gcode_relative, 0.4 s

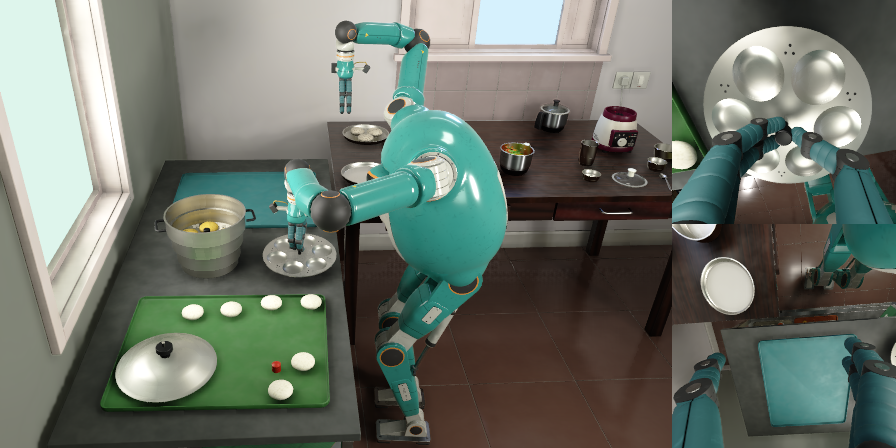R 245 -365 331, 0 0 -100, 0 100 0, 126, tips 0 -75 146, 12 74 147, -12 74 147. L 397 147 76, -1 0 -100, -26 -97 0, 7, tips 0 15 144, 12 -7 146, -12 -11 146. Base. Camera 369 1680 1046, -4 -86 -51, -100 4 2

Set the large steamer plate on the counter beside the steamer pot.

T2 G91 G1 X-3.5 Y0.1 Z-9.6 A0.0 B0.0 C1.0 S0.0
